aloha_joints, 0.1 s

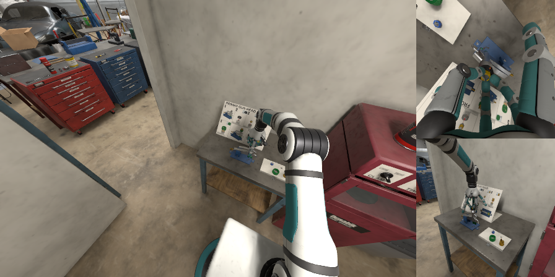R joints -20 54 67 0 58 -56, 697 233 186, 0 0 -100, 25 97 0, 15, tips 0 -15 146, 94 -31 143, 10 12 147, -9 14 147, -94 -31 142. Torso joints 828. Base. Camera 14 226 922, 59 31 -74, 46 -89 0
[-0.349, 0.951, 1.173, 0.002, 1.013, -0.975, 0.10, 0.000, -0.015, 0.146, 0.094, -0.031, 0.143, 0.010, 0.012, 0.147, -0.009, 0.014, 0.147, -0.094, -0.031, 0.142, 0.828, 0.000, 0.000, 0.000]

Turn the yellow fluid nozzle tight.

[-0.349, 0.951, 1.170, -0.001, 1.018, -0.510, 0.00, 0.000, -0.008, 0.142, 0.090, -0.030, 0.145, 0.004, 0.007, 0.143, -0.005, 0.006, 0.142, -0.090, -0.029, 0.145, 0.828, 0.000, 0.000, 0.000]
